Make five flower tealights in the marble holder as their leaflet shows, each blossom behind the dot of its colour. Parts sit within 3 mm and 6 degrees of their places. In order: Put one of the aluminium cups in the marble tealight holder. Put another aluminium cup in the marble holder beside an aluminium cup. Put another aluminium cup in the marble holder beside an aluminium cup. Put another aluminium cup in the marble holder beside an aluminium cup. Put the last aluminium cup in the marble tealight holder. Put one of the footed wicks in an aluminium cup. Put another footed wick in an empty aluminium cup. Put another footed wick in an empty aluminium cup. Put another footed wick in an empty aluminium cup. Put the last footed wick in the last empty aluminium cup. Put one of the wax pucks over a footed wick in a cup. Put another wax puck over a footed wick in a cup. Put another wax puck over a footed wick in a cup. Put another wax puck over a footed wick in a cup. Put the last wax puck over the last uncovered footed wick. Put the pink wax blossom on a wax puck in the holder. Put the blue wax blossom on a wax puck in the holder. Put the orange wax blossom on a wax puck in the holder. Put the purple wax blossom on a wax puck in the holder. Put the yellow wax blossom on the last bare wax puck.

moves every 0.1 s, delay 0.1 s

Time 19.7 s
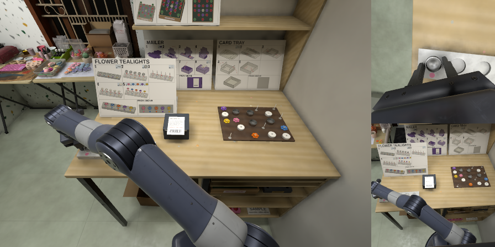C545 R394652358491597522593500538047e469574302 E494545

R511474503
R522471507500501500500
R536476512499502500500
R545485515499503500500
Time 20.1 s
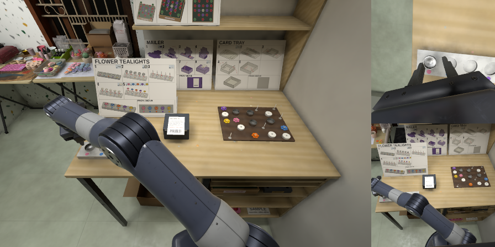C545 R399642360491597522593500537047e473568302 E494545

R551491517499503500500
R552493517499503499500
R551493517499503499500
R551493517499503500500
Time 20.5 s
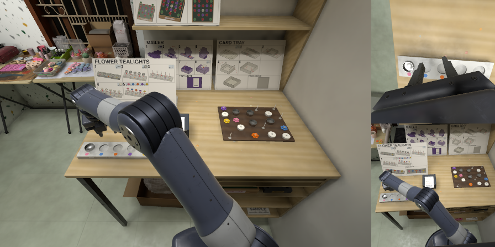C545 R419638368492597521594500533047e486556303 E494545

R552494517499503500500
R551494517499503499500
R552493517499503499500
R551493517499503500500
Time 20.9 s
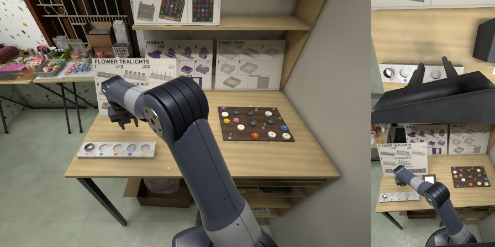C545 R441635376493598520596501529047e498549304 E494545

R551493518499503500500
R552493518499503499500
R551494517499503499500
R551494517499503499500
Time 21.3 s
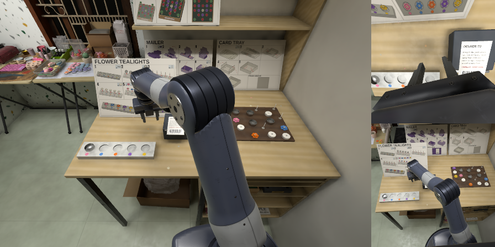C545 R463633384494598518597501525047e508545305 E494545

R551494516499503499500
R552493517499503500500
R552493517499503500500
R552494517499503499500
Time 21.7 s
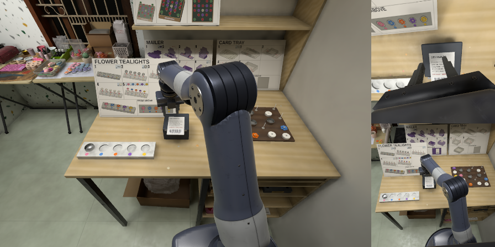C545 R485630392495598517598501521047e517544308 E494545

R551494517499503499500
R551494517499503499500
R552494517499503499500
R551494517499503500500
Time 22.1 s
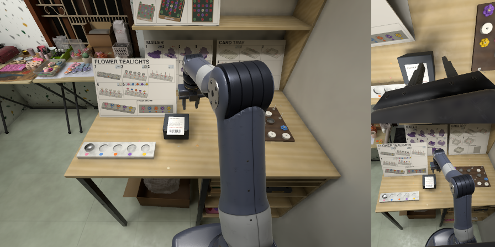C545 R508628400497599515599501516047e526545311 E494545

R550494517499503500500
R551493517499504499500
R552494517499504499500
R552494517500503499500
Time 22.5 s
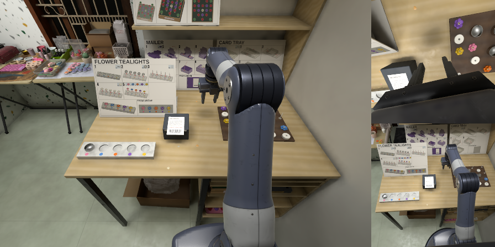C545 R530625408498599514599501511047e534549317 E494545

R551494517500503500500
R549494517499503500500
R547497516499503499500
R543503514499502499500
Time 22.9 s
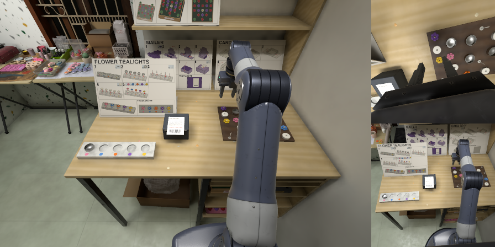C545 R552623416498599512600501507047e544556325 E494545

R534517510499502500500
R524532507500503500500
R515542505500503499500
R508543502500502499500
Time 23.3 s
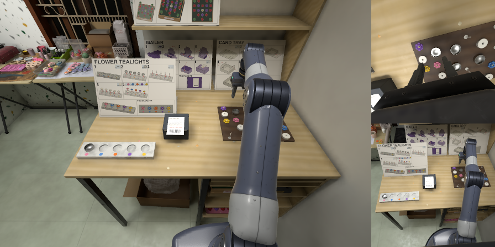C545 R567630421499599511600501503047e551566332 E494545

R503534500500502500500
R501520499500501500500
R500509499
hold
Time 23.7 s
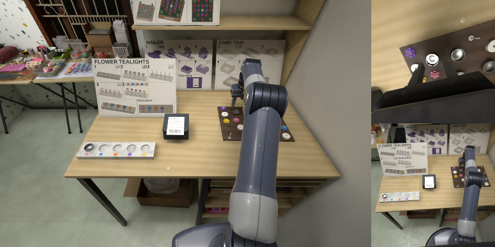C545 R569645422500599510600500500047e552570334 E494545

R500499499
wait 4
R499499499
hold
hold
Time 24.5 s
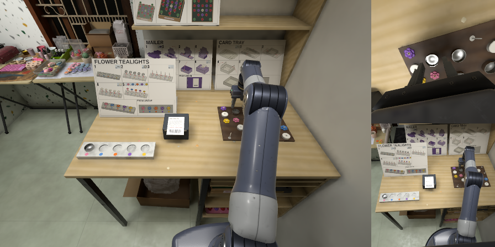C545 R569646422500599510600500500047e552570335 E494545

hold
R498504499
R497508500
R497511500
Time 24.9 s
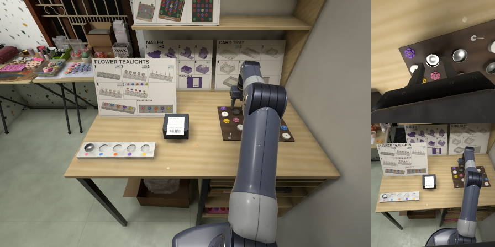C545 R569647422500599510600500500047e552570335 E494545

R498512499
R499510499
R500506499
R500505499
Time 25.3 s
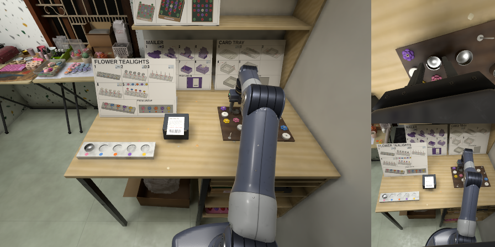C545 R568652422500599510600500500047e552572336 E494545

R500506499
hold
R500501499
R500500499500500500497
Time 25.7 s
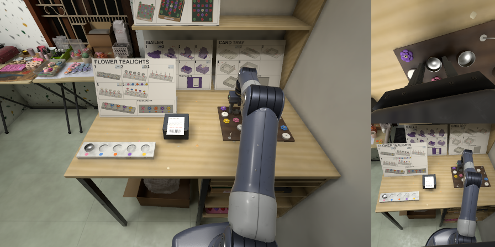C545 R568654422500599510600500500047e552573336 E494545

hold
R500499500
R500498500500500500497
R500499499
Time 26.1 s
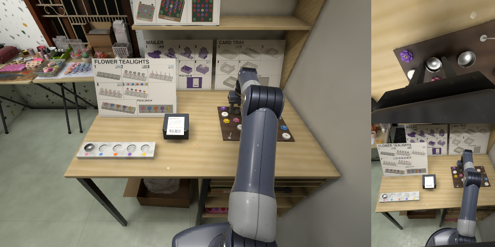C545 R568654422500599510600500500041e552573336 E494545

R500499499500500500497
R500499499
R500499499501500500497
hold
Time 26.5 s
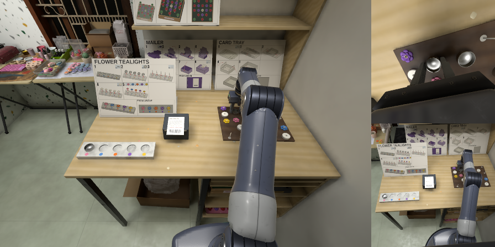C545 R568654422500599510600500500039e552573336 E494545

R500499499500500500500
hold
hold
hold
R500492499
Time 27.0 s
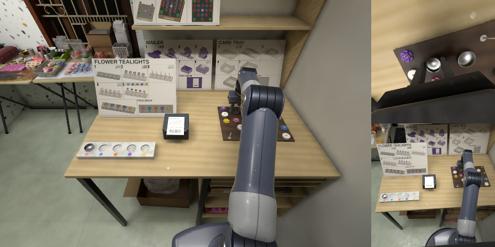C545 R568654422500599510600500500038e552573336 E494545

R500482499
R498468498
R495458497
R489452495
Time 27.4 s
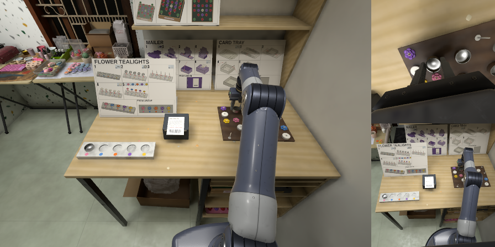C545 R568647422500599510600500500038e552570334 E494545

R482456492
R472470489
R463485485
R456494482
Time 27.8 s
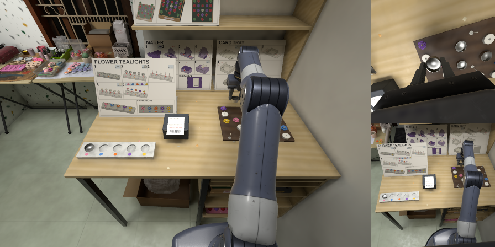C545 R559629419500599511600500501038e547562329 E494545

R452497480
R449499479
R449500479
R449500480
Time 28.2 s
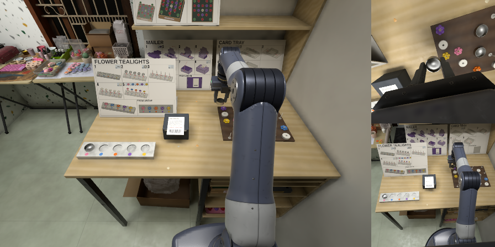C545 R539628410500599511600500500038e537552322 E494545

R450499480
R451499480
R450499480
R450499480
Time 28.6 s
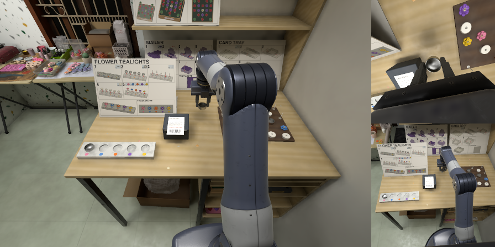C545 R517628402500599510600500500038e528547315 E494545

R449499479
R450500479
R451500480
R450500480
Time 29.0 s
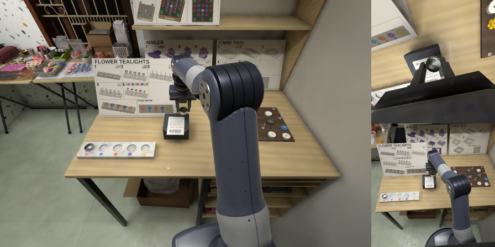C545 R495628393500599510600500500038e520545310 E494545

R451499480
R450499480
R450500480
R450500480500501501500
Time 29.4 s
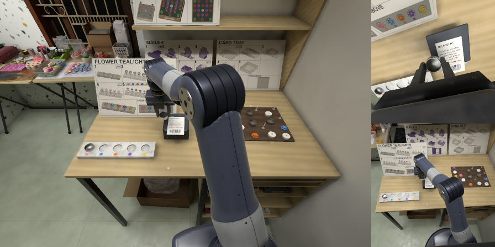C545 R472629384500599510600500500038e511545307 E494545

R450499479
R451499480
R450499480
R451500480
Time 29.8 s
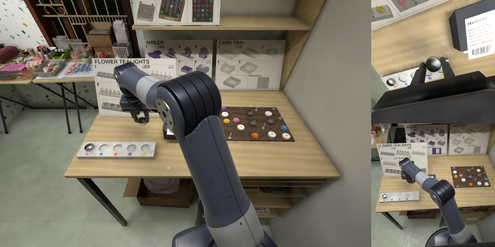C545 R450629375500599510600500499038e501548305 E494545

R451500480
R451499480
R452500480
R457507482
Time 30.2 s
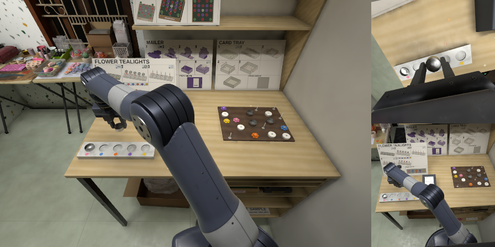C545 R428629367500599510600500499038e489555304 E494545

R463516485
R474529490
R484537493
R493532496
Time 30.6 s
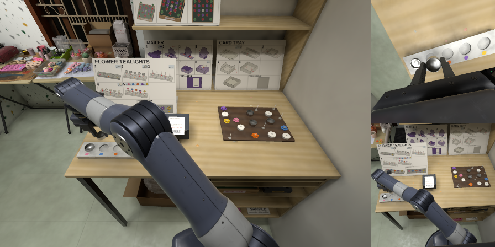C545 R412636360500599510600500499038e478564304 E494545

R499520498
R501509500
hold
hold
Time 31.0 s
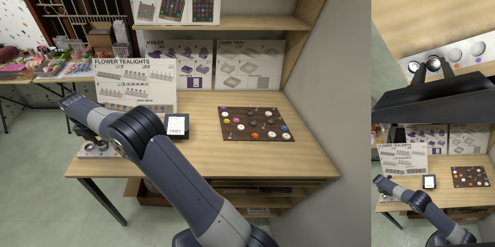C545 R409646359500599510600500499038e476568305 E494545

hold
hold
hold
R502499499
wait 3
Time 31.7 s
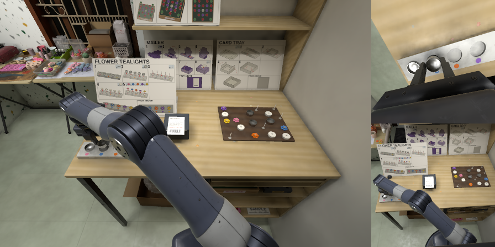C545 R410646359500599510600500499038e476567305 E494545

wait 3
R501501498
R500504497
R500506497
R501507498
R501508499
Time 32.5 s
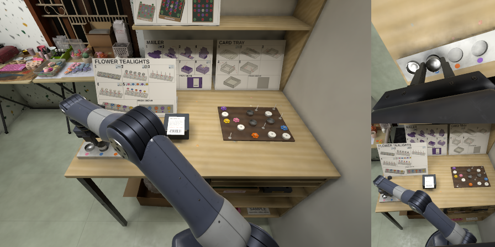C545 R409648359500599510600500500038e476568305 E494545

R501509500
R501506500
R501501499501500500508
R501499499
